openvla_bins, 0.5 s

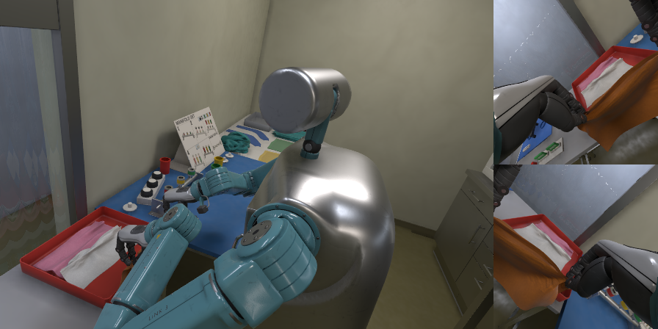R -242 171 903, -34 83 44, -90 -42 11, 0, tips 15 32 123, 21 45 124, 4 44 124. L -297 241 732, -34 83 44, 90 42 -12, 0, tips 16 -32 124, 21 -45 124, 5 -44 124. Base. Camera 724, 17 -89 -41

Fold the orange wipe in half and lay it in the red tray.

128 128 128 128 128 128 0 128 128 128 128 128 128 128 128 128 128 128 128 128 128 128 0 128 128 128 128 128 128 128 128 128 128 128 128
